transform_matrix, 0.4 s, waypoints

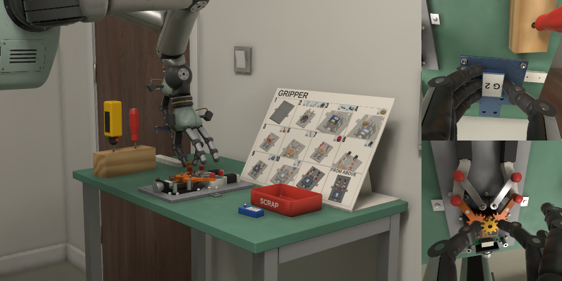R 539 -71 84, 0 -21 -98, 6 -98 21, 22, tips 0 -24 145, 23 79 144, 0 16 146, -23 79 144. L 658 169 152, -1 0 -100, 5 100 0, 29, tips 0 25 145, 23 -21 147, 0 -22 146, -23 -22 147. Base. Camera -473 -1365 414, 63 76 -17, 77 -64 0
right matrix: 0.998 0.055 0.002 0.539 0.054 -0.975 -0.213 -0.071 -0.010 0.213 -0.977 0.084; gripper: 0.022; thumb: 0.000 -0.024 0.145; index: 0.023 0.079 0.144; middle: 0.000 0.016 0.146; ring: -0.023 0.079 0.144
left matrix: -0.999 0.048 -0.007 0.658 0.048 0.999 -0.001 0.169 0.007 -0.001 -1.000 0.152; gripper: 0.029; thumb: 0.000 0.025 0.145; index: 0.023 -0.021 0.147; middle: 0.000 -0.022 0.146; ring: -0.023 -0.022 0.147
base: 0.000 0.000 0.000

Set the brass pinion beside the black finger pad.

right matrix: 0.999 -0.044 -0.020 0.627 -0.047 -0.975 -0.219 -0.107 -0.010 0.219 -0.976 0.083; gripper: 0.007; thumb: 0.000 -0.016 0.143; index: 0.023 0.079 0.145; middle: 0.000 0.004 0.142; ring: -0.023 0.079 0.145
left matrix: -0.999 0.048 -0.007 0.658 0.048 0.999 0.001 0.169 0.007 0.001 -1.000 0.153; gripper: 0.014; thumb: 0.000 0.008 0.139; index: 0.023 -0.012 0.143; middle: 0.000 -0.013 0.144; ring: -0.023 -0.013 0.144
